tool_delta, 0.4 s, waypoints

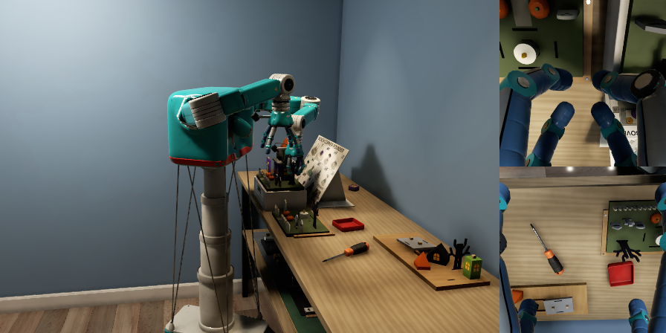R 105 294 1513, 0 100 1, 60 -1 80, 126, tips 0 -73 123, 72 0 123, 0 72 123, -72 0 123. L 190 472 1868, -1 100 1, -82 -1 58, 25, tips 0 19 123, 20 0 123, 0 -19 123, -19 0 123. Base. Camera 658, 0 23 97, 100 0 0

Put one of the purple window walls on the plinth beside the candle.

R500500500t500500500 L422496432500500500499t500500500i500500500m500500500r500500500 B500500500
